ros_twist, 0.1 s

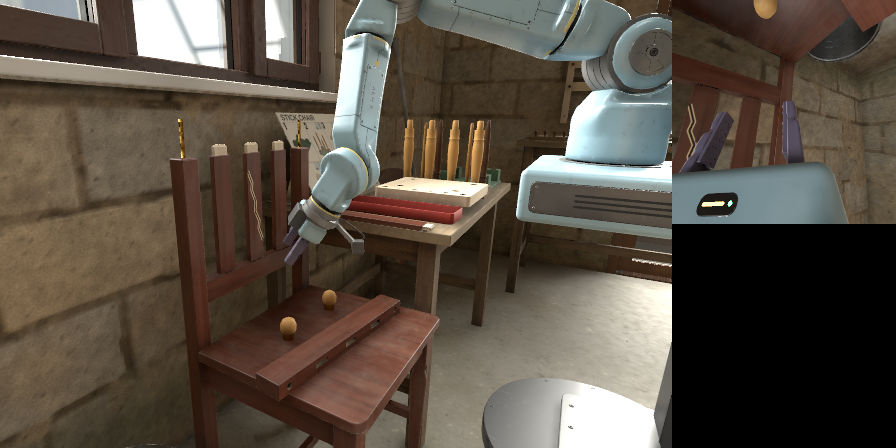R 543 306 644, 51 20 -84, -63 75 -20, 62. Camera 115 872 892, 49 -83 -25, -86 -51 1

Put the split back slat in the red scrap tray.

twist: {linear: {x: 0.155, y: -0.077, z: 0.142}, angular: {x: 0.45, y: -0.54, z: -0.79}}
gripper: {position: 0.062}
